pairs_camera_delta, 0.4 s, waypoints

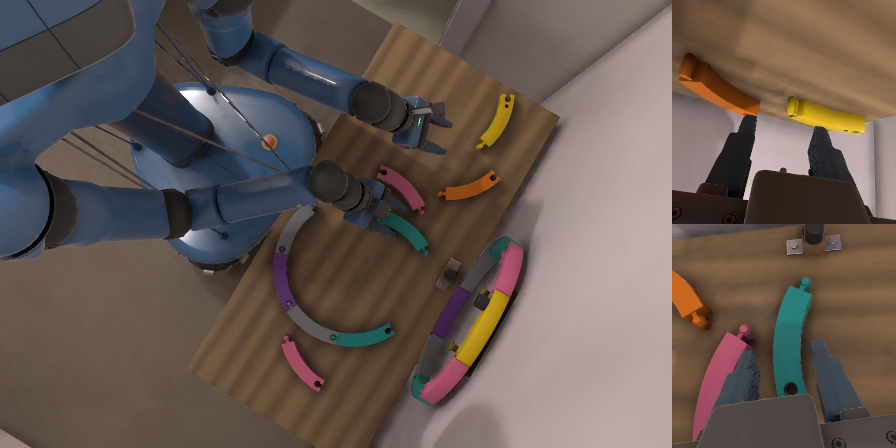R 121 -10 1401, 61 31 73, -41 91 -5, 47. L 220 -181 1390, 69 20 69, 23 -97 5, 47. Base. Camera 1462, 0 -5 -100

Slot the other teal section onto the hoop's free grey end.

R: position x=-1 y=+1 z=+39 | L: position x=+0 y=+0 z=+0 | base forward=+0 left=+0 turn_left=+0.0
